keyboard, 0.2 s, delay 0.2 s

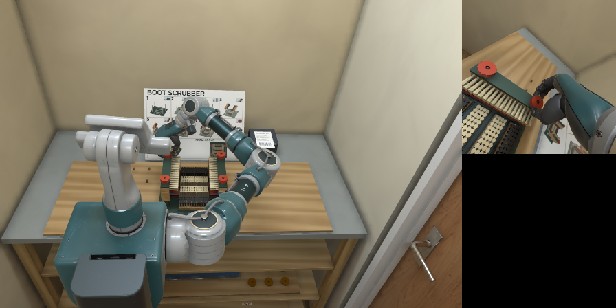R -175 839 984, 0 100 0, -99 0 -11, 22, tips 16 29 124, 24 66 125, 8 66 125, -10 40 62, -21 39 56. Base. Camera 996, 5 64 77, 100 -7 0

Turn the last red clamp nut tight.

> s1 e16 x15 ring 0 0 -1 little 0 0 -1
